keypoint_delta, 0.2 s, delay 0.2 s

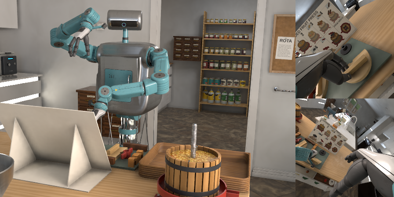R -338 83 1702, 0 100 0, -49 0 -87, 96, tips 15 -12 123, 21 106 124, 4 106 125. L -252 461 1488, 0 100 0, 39 0 92, 8, tips 15 -35 124, 23 -58 125, 6 -58 125. Base. Camera 506, 0 18 98, 100 -3 0

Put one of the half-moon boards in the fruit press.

R500500501500500499500499499 L500460500497500492504500508t502480492i498511496m499511495
